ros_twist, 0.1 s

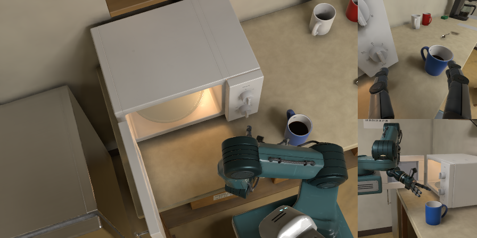R 380 -22 120, 63 -67 -39, -69 -71 11, 106, tips 0 -64 122, 10 62 123, -10 62 123. Camera -104 316 1523, 41 -6 -91, -30 -95 -7

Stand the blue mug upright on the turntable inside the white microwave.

twist: {linear: {x: -0.005, y: -0.006, z: -0.004}, angular: {x: 0.00, y: 0.00, z: 0.00}}
gripper: {position: 0.106}
thumb: {thumb_x: 0.000, thumb_y: 0.000, thumb_z: 0.000}
index: {index_x: 0.000, index_y: 0.000, index_z: 0.000}
middle: {middle_x: 0.000, middle_y: 0.000, middle_z: 0.000}
